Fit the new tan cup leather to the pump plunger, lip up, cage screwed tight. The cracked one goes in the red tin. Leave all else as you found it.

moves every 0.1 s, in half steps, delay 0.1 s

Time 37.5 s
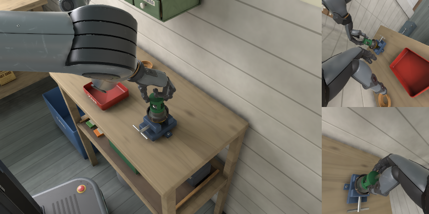C547 R492664405500600500589500546043t517517623i526576624m506576624r487540560e480559323 L450659454528594520441500581088t517505624i528401625m506401625r487460567e349588500

R500498500500388500500t501513498i500494499r500501498e490478450
R500498500502388502500r500501498
R500500500502386502500
R500500500500386500500r500501499
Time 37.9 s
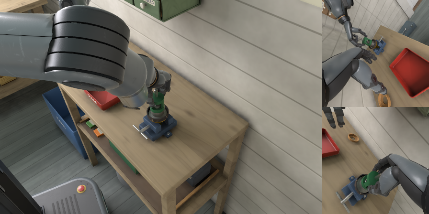C547 R492664405500600500525500597043t517516623i526576624m506576624r487541557e478556316 L450659454528594520441500581088t517505624i528401625m506401625r487460567e349588500

R500500500500388500500
R500500500500388502500r500501499e511524544
R500500500500388502500
R500500500498388502500
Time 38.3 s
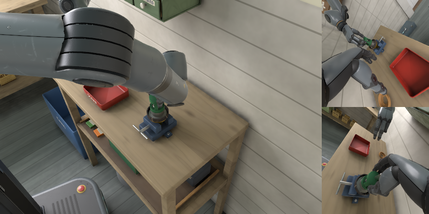C547 R492664405501600500445500584043t517516623i526576624m506576624r486542556e480560325 L450659454528594520441500581088t517505624i528401625m506401625r487460567e349588500

R500500502498388502500
R500500502498388500500
R500500502500388500500
R500500502500388500500
